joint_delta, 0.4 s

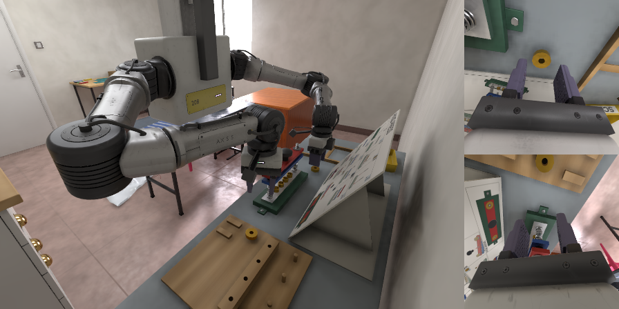R joints 79 47 -88 121 81 -89 -43, 434 -180 130, 0 0 -100, -89 -46 0, 44. L joints 70 43 -88 111 72 -85 69, 462 179 53, 0 1 -100, 0 100 1, 44. Torso joints 310. Base. Camera 676 -587 472, -56 68 -47, 78 62 -4

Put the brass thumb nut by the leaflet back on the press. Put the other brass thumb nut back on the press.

R475547478474471541260500 L486499495492484517501500 B500500500
